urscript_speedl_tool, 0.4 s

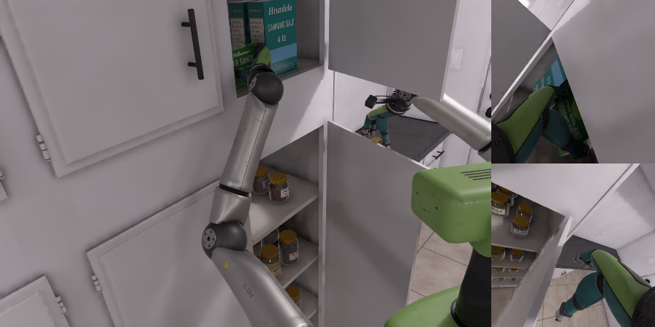R 353 490 999, 0 100 0, -27 0 96, 96, tips 15 -12 123, 21 106 124, 4 106 125, -13 107 122, -28 104 102. L -39 209 964, -70 -14 70, -71 2 -70, 95, tips 14 9 122, 22 -103 123, 4 -99 126, -12 -100 122, -28 -106 101. Camera 742, -4 47 88, 100 9 0

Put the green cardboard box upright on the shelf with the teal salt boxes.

speedl(in_tool([0.000, 0.000, 0.000, 0.00, 0.00, 0.00]), a=5) # right
rq_move(0) # right
set_thumb([0.000, 0.000, 0.000]) # right
set_index([0.000, 0.000, 0.000]) # right
set_middle([0.000, 0.000, 0.000]) # right
set_ring([0.000, 0.000, 0.000]) # right
set_little([0.000, 0.000, 0.000]) # right
speedl(in_tool([0.003, -0.001, -0.001, 0.00, 0.00, 0.00]), a=5) # left
rq_move(40) # left
set_thumb([0.002, 0.002, 0.002]) # left
set_index([0.000, 0.000, 0.000]) # left
set_middle([0.000, 0.000, 0.000]) # left
set_ring([0.000, 0.000, 0.000]) # left
set_little([0.000, 0.000, 0.000]) # left
